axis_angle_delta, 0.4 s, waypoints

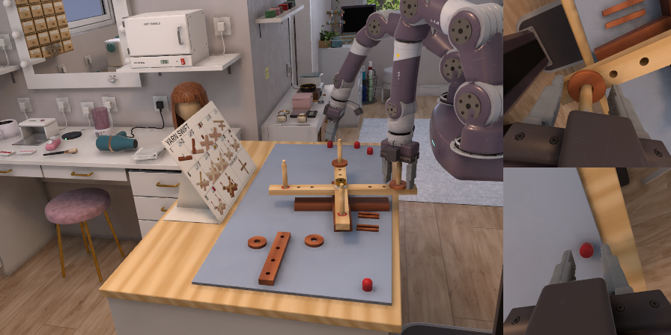R 483 -485 63, 25 -5 -97, -18 -98 1, 37. L 232 -7 96, -1 0 -100, 86 -50 -1, 63. Base. Camera 269 1273 703, 28 -88 -40, -96 -27 -8

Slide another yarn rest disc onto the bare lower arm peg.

left position: 0.2 0.2 1.8
base: 0.0 0.0 0.0
